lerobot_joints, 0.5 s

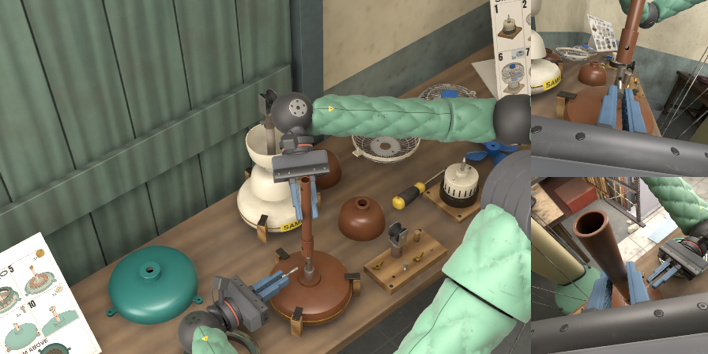R joints 51 -9 -68 79 -80 96 -76, 501 402 284, -77 27 -58, 34 94 0, 20. L joints -22 49 5 96 -38 79 -105, 493 474 126, 19 -98 0, -98 -19 0, 9. Torso joints 856. Camera -433 891 1440, 65 -28 -70, -45 -89 -6
{"right_j1.pos": 51.2, "right_j2.pos": -8.8, "right_j3.pos": -67.5, "right_j4.pos": 79.4, "right_j5.pos": -80.1, "right_j6.pos": 95.9, "right_j7.pos": -76.0, "right_grip.pos": 18, "left_j1.pos": -22.2, "left_j2.pos": 48.8, "left_j3.pos": 5.0, "left_j4.pos": 95.7, "left_j5.pos": -38.4, "left_j6.pos": 78.5, "left_j7.pos": -105.5, "left_grip.pos": 8, "t1.pos": 856.1}

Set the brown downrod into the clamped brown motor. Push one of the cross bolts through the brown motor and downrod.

{"right_j1.pos": 51.1, "right_j2.pos": -8.8, "right_j3.pos": -67.6, "right_j4.pos": 79.3, "right_j5.pos": -80.2, "right_j6.pos": 95.7, "right_j7.pos": -75.9, "right_grip.pos": 0, "left_j1.pos": -22.0, "left_j2.pos": 48.7, "left_j3.pos": 4.7, "left_j4.pos": 95.8, "left_j5.pos": -38.6, "left_j6.pos": 78.5, "left_j7.pos": -105.2, "left_grip.pos": 0, "t1.pos": 855.8}
